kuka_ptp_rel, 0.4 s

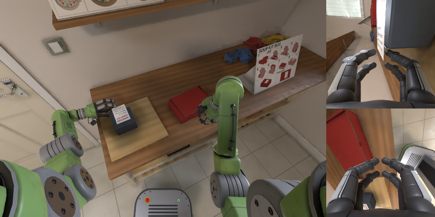R joints 2 -28 74 82 70 -155 -129, 462 -198 171, 20 5 -98, -95 -24 -21, 5, tips 18 -10 147, 18 10 147, -18 10 146, -18 -10 146. L joints 39 23 33 14 115 -119 -73, 582 289 89, 44 -87 -21, -10 19 -98, 20, tips 18 18 147, 18 -18 147, -18 -18 147, -18 18 147. Torso joints 778. Base. Head 0 55. Camera 105 0 754, 57 0 -82, 0 -100 0

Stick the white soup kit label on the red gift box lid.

R: PTP_REL {A1 0.07, A2 -0.07, A3 0.02, A4 0.07, A5 0.05, A6 -0.01, A7 -0.04}
R: GRIP(4.5)
L: PTP_REL {A1 -1.67, A2 -1.51, A3 1.10, A4 1.05, A5 -0.46, A6 2.03, A7 -0.11}
L: GRIP(19.8)
